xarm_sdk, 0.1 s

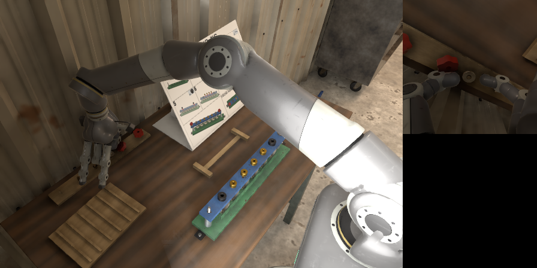R 783 -51 22, 0 -1 -100, -26 96 -1, 33, tips 0 -30 158, 30 123 159, 0 27 160, -30 124 157. Base. Camera 217 410 816, 32 -62 -72, -88 -47 2
arm.set_servo_cartesian([783.0, -51.2, 21.8, -179.7, -0.1, -164.6])
arm.set_gripper_position(187)
arm.move_thumb(0.0, -29.5, 158.1)
arm.move_index(30.3, 123.1, 158.5)
arm.move_middle(0.0, 27.2, 160.5)
arm.move_ring(-30.3, 124.5, 156.9)
base.move(0.0, 0.0, 0.0)

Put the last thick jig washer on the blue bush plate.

arm.set_servo_cartesian([783.1, -51.2, 21.8, -179.7, -0.1, -164.6])
arm.set_gripper_position(142)
arm.move_thumb(0.0, -25.0, 158.1)
arm.move_index(30.3, 124.9, 156.8)
arm.move_middle(0.0, 22.2, 160.5)
arm.move_ring(-30.3, 124.6, 156.9)
base.move(0.0, -0.1, 0.0)
